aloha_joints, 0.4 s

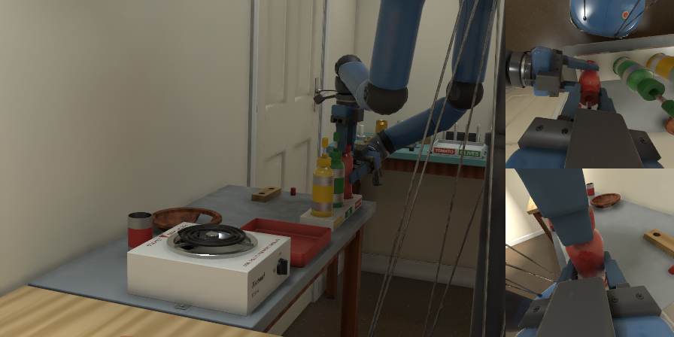R joints 15 -4 66 69 -88 -118, 375 -82 90, 12 93 -34, 99 -13 -1, 49. L joints -45 10 94 0 -104 -137, 374 -81 174, 0 0 -100, 4 100 0, 34. Torso joints 845. Base. Camera -582 1660 521, 58 -79 -21, -80 -60 2
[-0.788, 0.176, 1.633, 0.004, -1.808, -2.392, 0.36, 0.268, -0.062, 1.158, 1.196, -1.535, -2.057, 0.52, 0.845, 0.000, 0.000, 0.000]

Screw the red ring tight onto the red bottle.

[-0.789, 0.179, 1.627, 0.004, -1.804, -2.409, 0.51, 0.262, -0.059, 1.161, 1.188, -1.540, -2.066, 0.77, 0.845, 0.000, 0.000, 0.000]
